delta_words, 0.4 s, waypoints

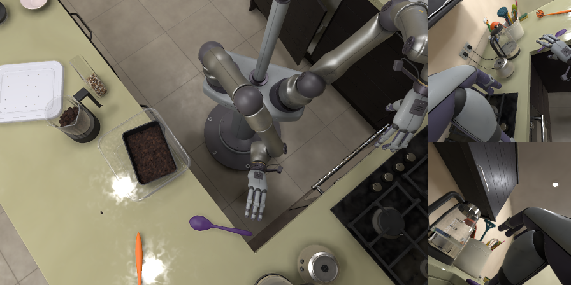R 150 1163 55, -20 30 -93, -7 -95 -30, 106, tips 16 -12 136, 28 115 137, 5 116 138, -18 116 134. L 517 896 294, 0 100 0, 31 0 95, 106, tips 17 12 136, 28 -115 137, 6 -116 138, -18 -116 134. Camera 1228, 0 96 26, 100 0 0

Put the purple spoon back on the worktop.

R right 9 up 18 away 15 tipaway 0 close 1t500501500i499500500m500500499r500500500
